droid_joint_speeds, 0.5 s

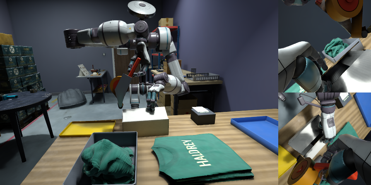R joints 98 39 -86 118 69 -94 -23, 605 -131 368, 37 -66 -65, 11 72 -68, 17, tips 22 41 153, 31 79 154, 7 78 154. L joints 20 19 -34 118 3 -54 22, 622 -25 145, 42 -19 -89, -82 35 -46, 30, tips 22 -31 153, 30 -84 155, 6 -78 155. Torso joints 561. Base. Camera 1473 -172 473, -96 8 -26, 9 100 -3

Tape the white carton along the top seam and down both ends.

[-0.05, -0.05, -0.04, -0.02, -0.07, 0.01, 0.03, 0.99, 0.000, 0.000, 0.000, 0.000, 0.000, 0.000, 0.000, 0.000, 0.000, 0.23, 0.01, -0.05, -0.09, 0.37, -0.47, -0.11, 0.82, 0.001, -0.001, -0.002, 0.000, 0.013, -0.002, 0.000, 0.000, -0.003, 0.000, 0.000, 0.000, 0.000]
